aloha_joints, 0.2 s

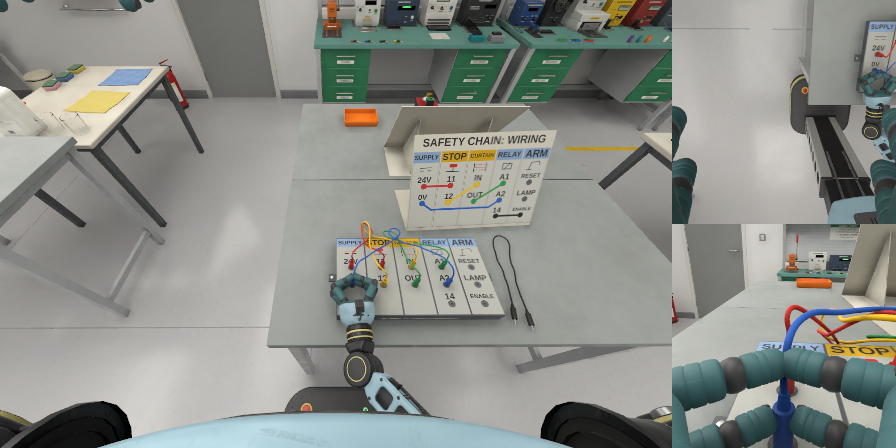R joints -21 5 -38 88 55 42 31, 417 -42 925, 100 7 1, 7 -100 2, 0, tips 19 -6 108, 19 6 108, -19 10 108, -19 -11 108. L joints 153 24 -138 53 -39 115 -74, 466 273 1468, 0 0 -100, 0 -100 0, 112, tips 19 66 131, 19 -66 131, -19 -66 131, -19 66 131. Torso joints 833. Base. Head 0 53. Camera 124 2 1525, 61 0 -79, 0 -100 0
[2.671, 0.411, -2.403, 0.923, -0.675, 2.002, -1.291, 1.00, 0.019, 0.066, 0.131, 0.019, -0.066, 0.131, -0.019, -0.066, 0.131, -0.019, 0.066, 0.131, -0.359, 0.089, -0.671, 1.544, 0.963, 0.731, 0.540, 0.00, 0.019, -0.006, 0.108, 0.019, 0.006, 0.108, -0.019, 0.010, 0.108, -0.019, -0.011, 0.108, 0.833, 0.000, 0.000, 0.000, 0.001, 0.919]

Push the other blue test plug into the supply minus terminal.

[2.664, 0.403, -2.402, 0.906, -0.675, 2.007, -1.296, 1.00, 0.019, 0.066, 0.131, 0.019, -0.066, 0.131, -0.019, -0.066, 0.131, -0.019, 0.066, 0.131, -0.351, 0.094, -0.673, 1.527, 0.961, 0.736, 0.553, 0.00, 0.019, 0.003, 0.101, 0.019, -0.008, 0.096, -0.019, -0.003, 0.097, -0.019, 0.003, 0.097, 0.832, 0.000, 0.000, 0.000, 0.001, 0.919]
